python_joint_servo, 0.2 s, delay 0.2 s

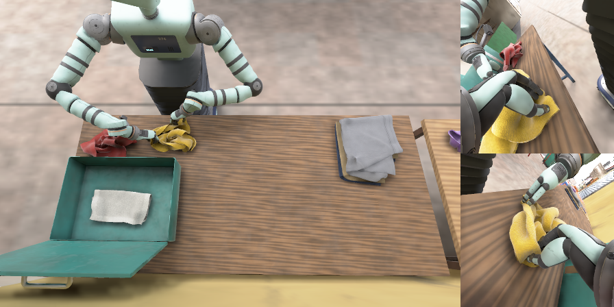R joints 75 51 -73 99 113 -57 -26, 476 -53 23, 5 0 -100, -11 99 -1, 0, tips 13 29 105, 18 42 105, 3 42 105. L joints 42 49 -46 129 81 -78 20, 369 67 15, -1 0 -100, -26 97 0, 22, tips 12 -22 105, 18 -56 105, 4 -56 105. Torso joints 183. Base. Camera 930 335 1135, -33 -1 -94, -1 100 -1
right.servo_j([1.316, 0.884, -1.267, 1.736, 1.978, -1.002, -0.461])
right.gripper.move(0.000)
right.move_thumb(0.013, 0.029, 0.105)
right.move_index(0.018, 0.042, 0.105)
right.move_middle(0.003, 0.042, 0.105)
left.servo_j([0.738, 0.847, -0.801, 2.248, 1.418, -1.367, 0.343])
left.gripper.move(0.022)
left.move_thumb(0.012, -0.022, 0.105)
left.move_index(0.018, -0.056, 0.105)
left.move_middle(0.004, -0.056, 0.105)
torso.move(0.183)
base.move(0.000, 0.000, 0.000)

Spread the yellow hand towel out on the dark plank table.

right.servo_j([1.317, 0.884, -1.267, 1.736, 1.979, -1.002, -0.461])
right.move_thumb(0.017, 0.064, 0.085)
right.move_index(0.015, 0.018, 0.091)
right.move_middle(0.004, 0.030, 0.098)
left.servo_j([0.741, 0.836, -0.807, 2.243, 1.410, -1.370, 0.347])
left.gripper.move(0.005)
left.move_thumb(0.012, -0.031, 0.105)
left.move_index(0.018, -0.047, 0.106)
left.move_middle(0.004, -0.049, 0.105)
